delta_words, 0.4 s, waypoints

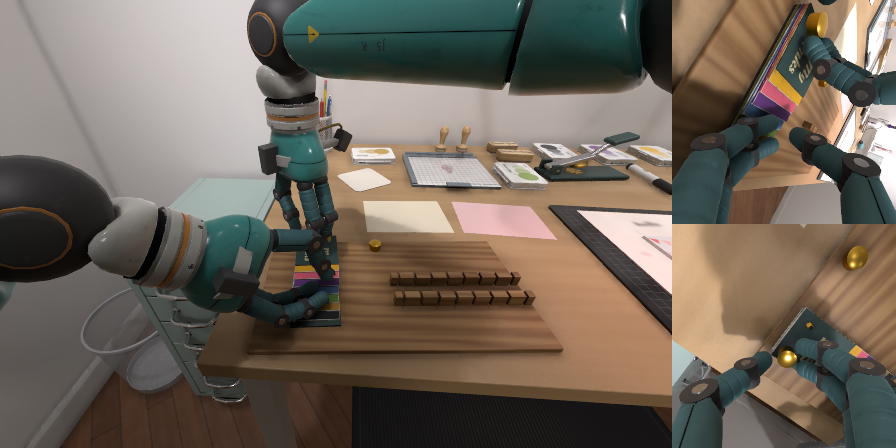R -48 240 329, 0 100 0, 66 0 -75, 21, tips 0 -20 146, 12 19 147, -12 19 147. L -22 243 229, 65 65 40, 49 -76 43, 8, tips 0 13 145, 12 -13 147, -12 -12 147. Base. Head -1 35. Camera 286, 0 57 82, 100 0 0

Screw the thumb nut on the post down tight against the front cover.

R left 1 near 3 ccw 55 open 1t500500500i500501499m500500500 L down 3 tipaway 0 open 3t500500500i500494502m500499500 B500500500
